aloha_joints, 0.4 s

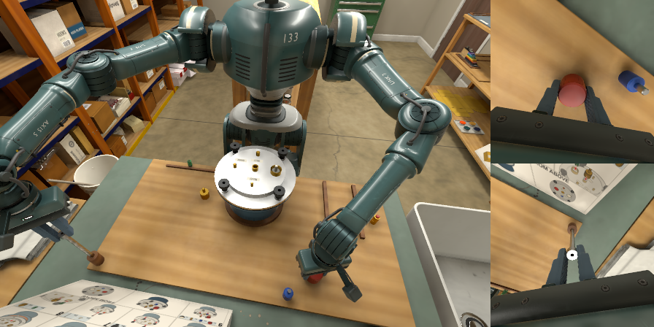R joints 93 36 -103 39 -79 85 -37, 611 -403 190, 0 0 -100, 63 -77 0, 17. L joints 84 26 -113 67 -85 64 -121, 553 194 35, 0 1 -100, 33 -94 -1, 40. Torso joints 485. Base. Camera 774 51 676, -67 -12 -74, -16 99 -1
[1.467, 0.461, -1.979, 1.163, -1.478, 1.125, -2.105, 0.36, 1.629, 0.632, -1.800, 0.687, -1.387, 1.483, -0.644, 0.15, 0.485, 0.000, 0.000, 0.000]

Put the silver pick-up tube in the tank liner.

[1.467, 0.462, -1.979, 1.163, -1.478, 1.125, -2.104, 0.32, 1.743, 0.686, -1.791, 0.856, -1.395, 1.573, -0.530, 0.10, 0.485, 0.000, 0.000, 0.000]
